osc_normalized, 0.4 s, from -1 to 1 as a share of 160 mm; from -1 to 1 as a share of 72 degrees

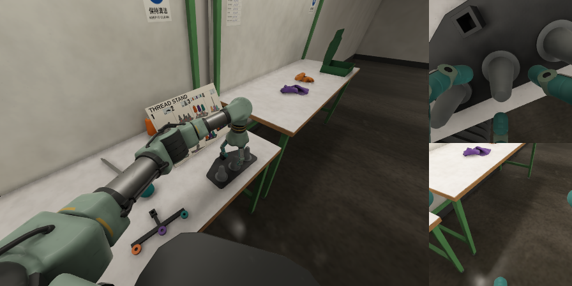R 461 -472 356, 94 -3 -34, -20 -86 -47, 142, tips 0 -82 147, 71 41 147, -71 41 147. L 619 59 79, 0 0 -100, 87 -49 0, 66, tips 0 41 147, 35 -21 147, -36 -20 147. Base. Head 15 40. Camera 107 19 589, 73 20 -65, 26 -97 0

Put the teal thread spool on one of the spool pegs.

[-0.001, 0.000, 0.000, 0.000, 0.000, 0.000, -1.00, 0.000, 0.000, 0.000, 0.000, 0.000, 0.000, 0.000, 0.000, 0.000, -0.067, 0.096, 0.230, -0.106, -0.227, 0.025, 0.07, 0.000, 0.000, 0.000, 0.000, 0.000, 0.000, 0.000, 0.000, 0.000, 0.000, 0.000, 0.000, 0.000, 0.000]
